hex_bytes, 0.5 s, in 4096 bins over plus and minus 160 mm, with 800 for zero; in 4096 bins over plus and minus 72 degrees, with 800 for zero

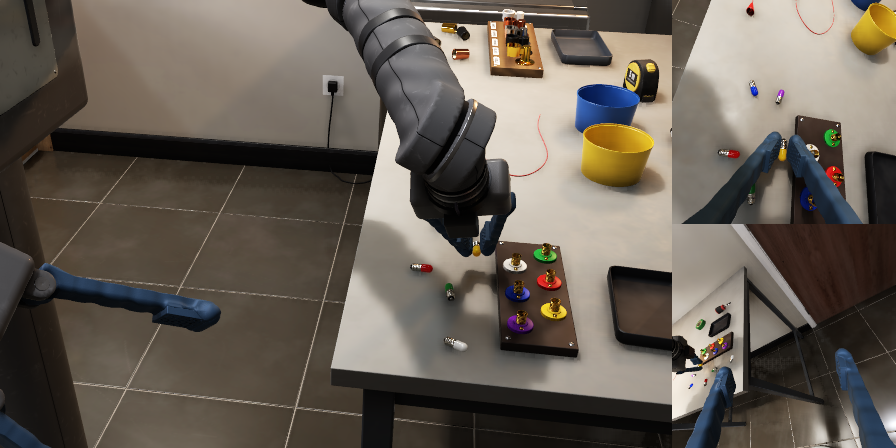R -108 375 370, 79 60 11, -19 42 -89, 124. L 172 501 771, 28 80 53, 96 -20 -20, 9. Camera 547, 1 53 85, 100 -1 0

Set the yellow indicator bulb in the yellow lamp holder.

8008008008008008000006709C56CA6D75F6294EF0
